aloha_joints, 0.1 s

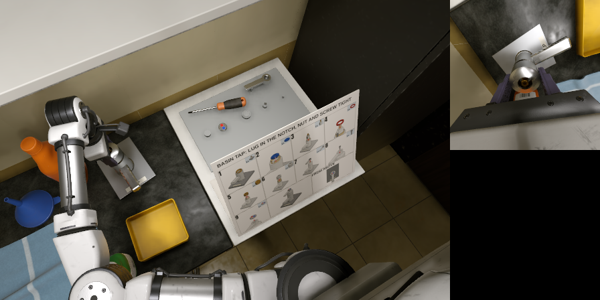R joints -68 93 84 83 -94 -97 83, 760 253 131, -1 -2 -100, -99 16 1, 54. Torso joints 664. Base. Camera 339 104 871, 34 -17 -92, -48 -88 -1
[-1.181, 1.631, 1.458, 1.445, -1.640, -1.694, 1.454, 0.49, 0.664, 0.000, 0.000, 0.000]

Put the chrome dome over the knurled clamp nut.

[-1.182, 1.622, 1.463, 1.448, -1.632, -1.688, 1.453, 0.40, 0.664, 0.000, 0.000, 0.000]
